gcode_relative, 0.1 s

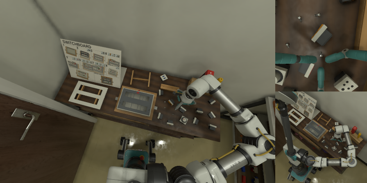R 525 -282 18, 0 -1 -100, 78 -62 0, 21, tips 0 -17 167, 14 8 168, -15 8 168. Base. Camera 273 -4 861, 36 4 -93, 9 -100 -1

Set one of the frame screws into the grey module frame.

G91 G1 X-0.6 Y0.1 Z-9.2 A0.3 B0.1 C-1.2 S20.7
